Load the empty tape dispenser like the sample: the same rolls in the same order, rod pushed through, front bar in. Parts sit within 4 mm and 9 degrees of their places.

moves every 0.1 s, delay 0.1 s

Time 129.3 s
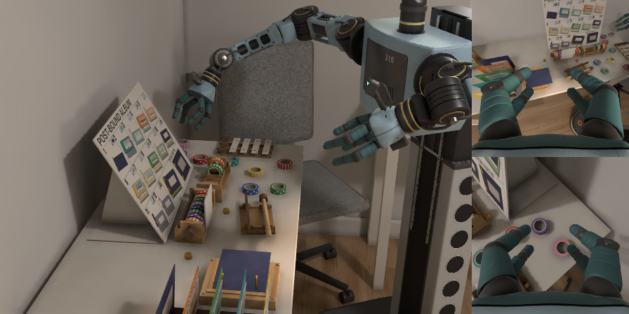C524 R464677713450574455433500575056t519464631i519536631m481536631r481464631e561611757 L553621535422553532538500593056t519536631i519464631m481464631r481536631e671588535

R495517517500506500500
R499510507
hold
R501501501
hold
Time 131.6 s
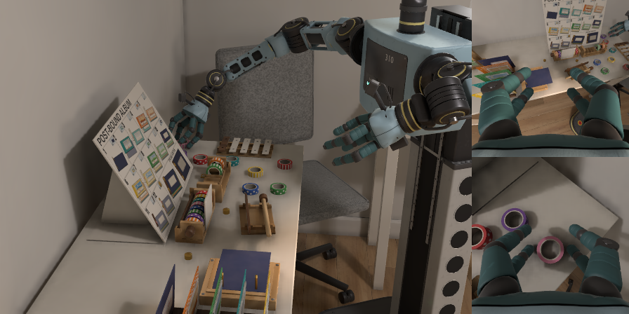C524 R458694716447574459439500579052t519466631i519534631m481534631r481466631e555620753 L553621535422553532538500593056t519536631i519464631m481464631r481536631e671588535

Rt500505500i500495500m500495500r500505500
Rt500503500i500495500m500496500r500504500
Rt500501500i500499500m500499500r500501500
Rt500505499i500492498m500491498r500509498
Rt500511497i500483495m500481495r500519495
Rt500515495i500477492m500475492r500525492
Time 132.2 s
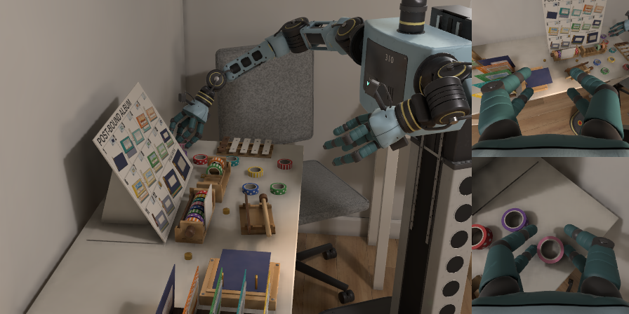C524 R458694716447574459439500579035t519475631i519526631m481528631r481472631e555620753 L553621535422553532538500593056t519536631i519464631m481464631r481536631e671588535

R501500500t500497501i500503501m500498500r500502500
Rr500502500
Rr500503500
Rm500497500
Rm500496500r500505500
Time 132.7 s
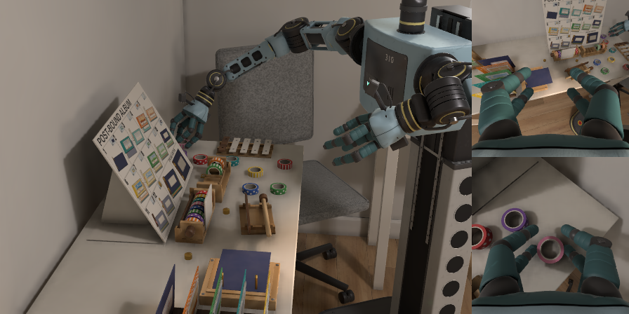C524 R458694716447574459439500579033t519475631i519524630m481529631r481471631e555620753 L553621535422553532538500593056t519536631i519464631m481464631r481536631e671588535

Rm500495500
Rr500505500
Rm500494499r500506499
R501498500t500505500i500496500m500498499r500502499
R501494500m500499499
R502488497500499500500t500505500i500496500r500501499
R505481492501497500500t500503500i500496501m500499500
R510477483502492499500t500505498i500493498m500490498r500509498
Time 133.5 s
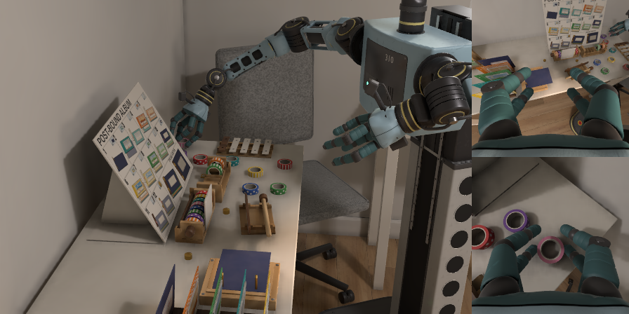C524 R458692715447575459439500579026t519479631i519522631m481529631r481471631e555619753 L553621535422553532538500593056t519536631i519464631m481464631r481536631e671588535

R517475472503487498500t500512496i500482494m500478494r500522494
R523476461504481497500t500518492i500472486m500466487r500533487
R527477454505478497500t500517492i500474486m500464485r500536485
R529479450506476497500t500509496i500486492m500466486r500534486
R530481449506475497500t500501500i500497499m500475491r500526491e492497496
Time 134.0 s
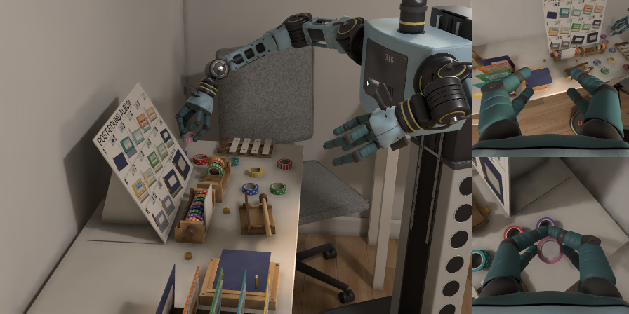C524 R466683702458578453424498565000t519493626i519503624m481527631r481473631e556616754 L553621535422553532538500593056t519536631i519464631m481464631r481536631e671588535

R531483448506475496500t500494502i500507503m500485496r500516496
R531484448506475496500t500488504i500516506m500495499r500505499
R532486448506475496500m500495499
R531488448505475496500t500490503i500514504m500496500r500504500
R529492453505477497500t500492501i500511502m500497500r500503500
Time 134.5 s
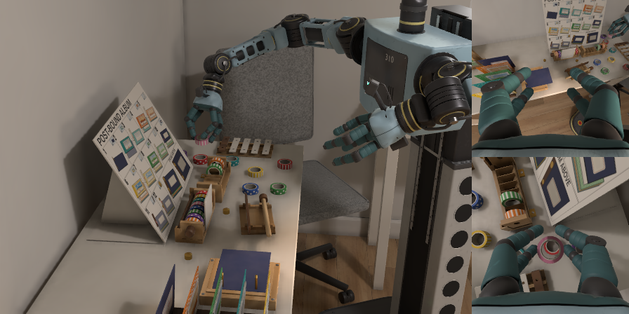C524 R478677682479584450407498536019t519482630i519517630m481528631r481472631e552616752 L553621535422553532538500593056t519536631i519464631m481464631r481536631e671588535

R525497460504480497500t500494501i500508501m500498500r500502500
R519503471503485498500t500496500m500497499r500503499
R512506482m500496499r500504499
R507507491501495499500
Rm500495499r500505499
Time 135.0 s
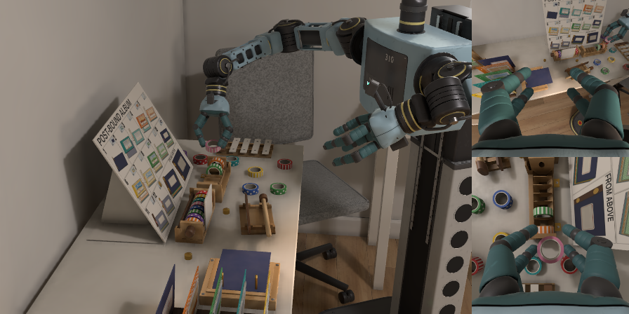C524 R486677669492587451401500514035t519474631i519525631m481529631r481471631e546619747 L553622535422553532538500593056t519536631i519464631m481464631r481536631e671588535

hold
Rm500494499r500506499
hold
Rr500507499
Rm500493499
Rr500508499
Rm500492499
R500503501r500508499
R501506501m500491499r500508499
R501511502r500509498
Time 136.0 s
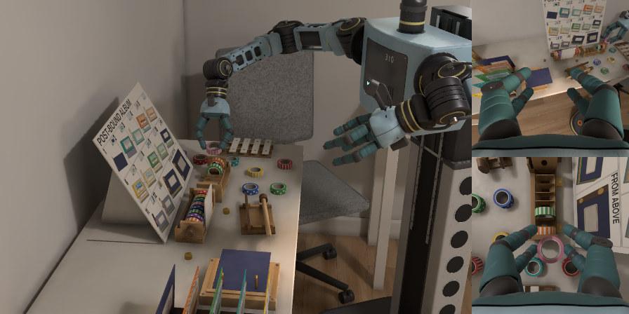C524 R486679668494587451401500513035t519474631i519526631m481528631r481472631e546620747 L553621535422553532538500593056t519536631i519464631m481464631r481536631e671588535

R501514503m500491498
R501515502m500490498r500510498
R501515499
R500513495r500510498
R500511492r500511498
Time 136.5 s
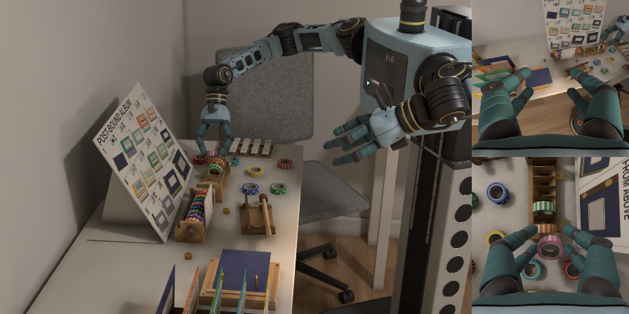C524 R486684669494587451401500513035t519474631i519526631m481528632r481472631e546621746 L553621535422553532538500593056t519536631i519464631m481464631r481536631e671588535

R500507492m500489497
R500503496
R501494501m500488497r500512497
R501485503
R501474498498500501500
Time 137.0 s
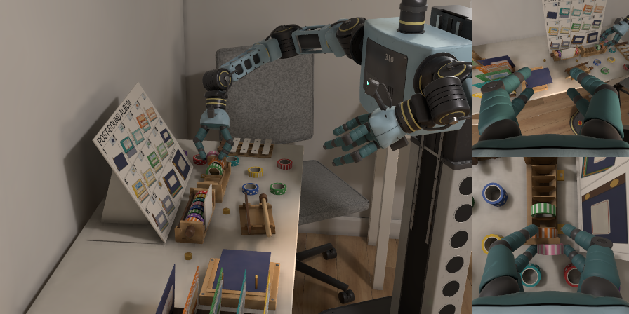C524 R486686667494587451401500513035t519474631i519526631m481528631r481472631e545623745 L553621535422553532538500593056t519536631i519464631m481464631r481536631e671588535

R501468489496500501500m500488497r500513497
R501471471490500501500m500487497e494496496
R500479454486500502500
R500489442482500502500r500514497
R500494439481500502500
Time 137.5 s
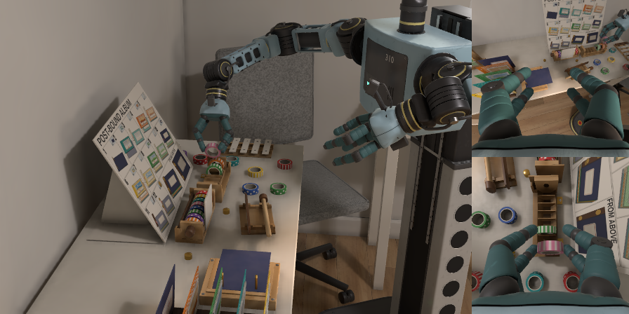C524 R486676658492581443401500513035t519474631i519526631m481528631r481472631e544621745 L553621535422553532538500593056t519536631i519464631m481464631r481536631e671588535

R500498450484500502500m500486496
R501501464488500502500r500514496
R501501481r500515496
Rm500486496
Rm500485496
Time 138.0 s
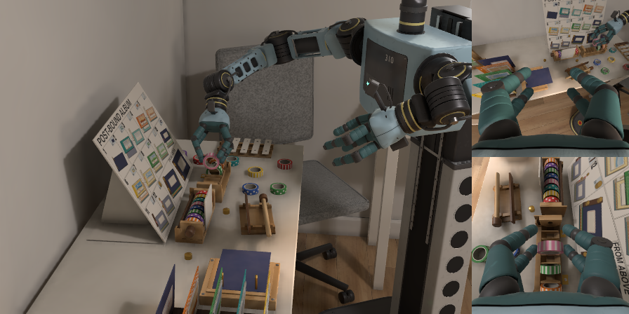C524 R486675641491570429401500513035t519474631i519526631m481528631r481472631e539626739 L553622535422553532538500593056t519536631i519464631m481464631r481536631e671588535

R501500499499500500500
Rr500516496
Rm500484496
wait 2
Rr500517495
Rm500483496
hold
Rr500517495
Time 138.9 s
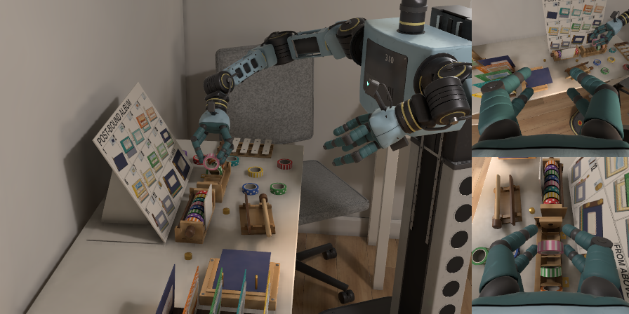C524 R486675640491569429401500513035t519474631i519526631m481528631r481473631e539626738 L553621535422553532538500593056t519536631i519464631m481464631r481536631e671588535

Rm500482495
R500499502498500500500r500518495
R500500503496500501500m500481495
R501502504493500501500
R501505504492500501500
R501512504493500501500m500480495
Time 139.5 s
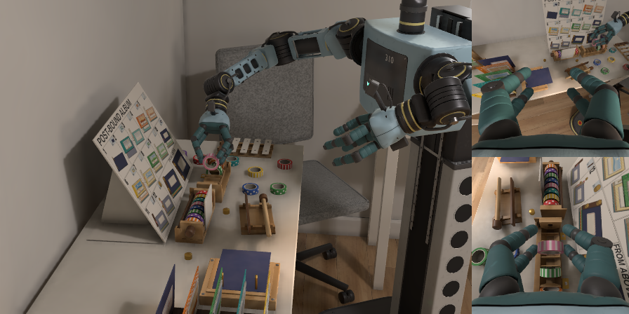C524 R486675641490566426401500513035t519474631i519526631m481528631r481473631e540627739 L553622535422553532538500593056t519536631i519464631m481464631r481536631e671588535

R500517503
R500518502r500519495
R501516501m500480494
hold
R501505500m500479494
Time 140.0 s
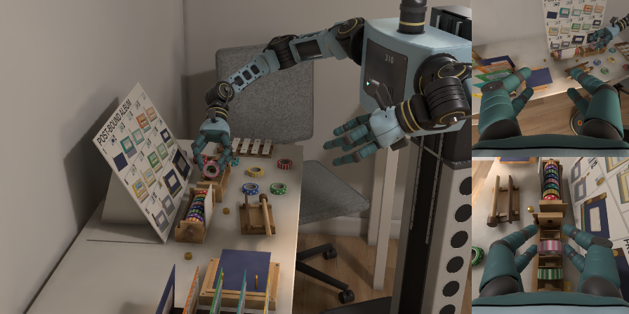C524 R486681642490562422401500513035t519474631i519526631m481528631r481473631e542630739 L553621535422553532538500593056t519536631i519464631m481464631r481536631e671588535

hold
Rr500520494
R501500500499500500500m500479494
R501499501
Rm500478493
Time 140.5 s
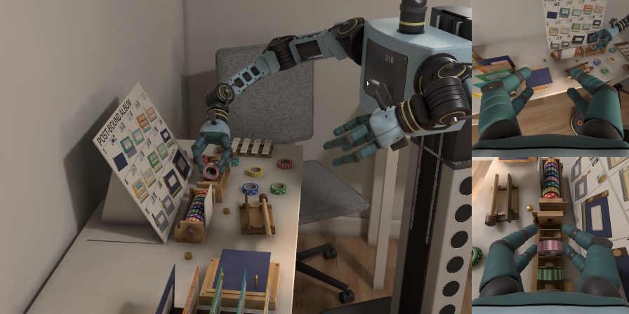C524 R486682642490562422401500513035t519474631i519526631m481527631r481473631e542631739 L553621535422553532538500593056t519536631i519464631m481464631r481536631e671588535

Rr500521494
hold
hold
Rm500477493
Rr500522493
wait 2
R501502500
R501505500m500476492
R502510500r500523493
R502513500
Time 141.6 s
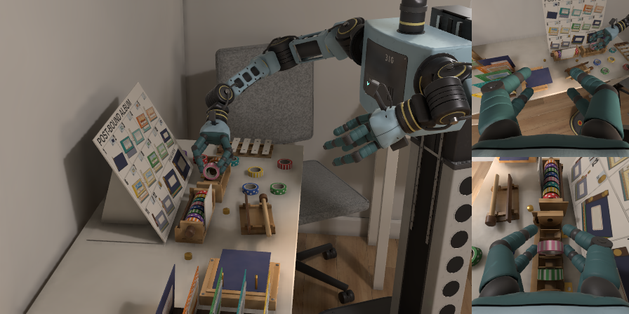C524 R486683642490562422401500513035t519474631i519526631m481527631r481473631e542631739 L553621535422553532538500593056t519536631i519464631m481464631r481536631e671588535

R501514500
R500512501t500494500i500507500m500482494r500517494
R500508501t500488500i500512500m500489496r500510496
Rm500491496r500508496
Rm500493497r500507497
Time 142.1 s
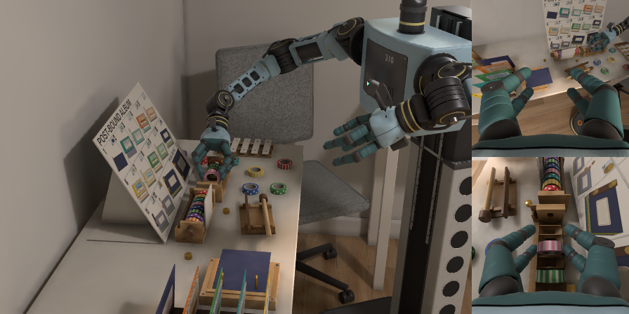C524 R486688642490562422401500513045t519469631i519531631m481527631r481472631e542633738 L553621535422553532538500593056t519536631i519464631m481464631r481536631e671588535

Rm500495498r500505498
Rm500497499r500504499
Ri500501500m500499499r500502499
Rm500501500r500500501
Rm500502500r500498500
Rm500503501r500497501
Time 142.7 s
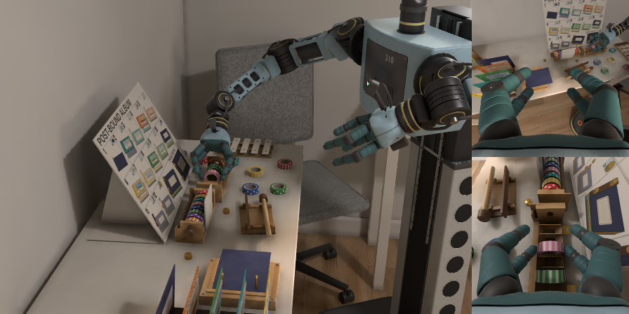C524 R486688642490562422401500513059t519462631i519537631m481529630r481471630e542633738 L553621535422553532538500593056t519536631i519464631m481464631r481536631e671588535

Rm500504501r500496501
Rm500507501r500493501
hold
Rm500505500r500495500
Rm500503500
